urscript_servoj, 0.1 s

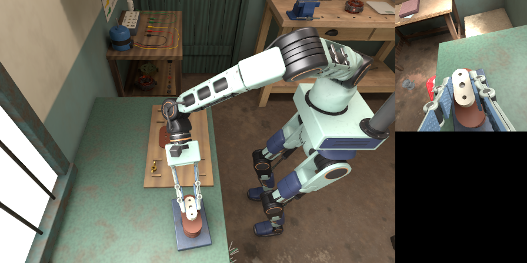R joints -39 61 -38 88 -91 -80 -135, 526 344 141, -15 74 -66, 99 17 -4, 31. Torso joints 412. Base. Camera 533 640 814, -4 -65 -76, -100 2 3
servoj([-0.6868, 1.0579, -0.6631, 1.5299, -1.5939, -1.3955, -2.3549])
rq_move(198)
set_torso([0.412])
set_base([0.000, 0.000, 0.0000])

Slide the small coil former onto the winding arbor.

servoj([-0.6855, 1.0619, -0.6613, 1.5281, -1.5923, -1.3943, -2.3571])
rq_move(220)
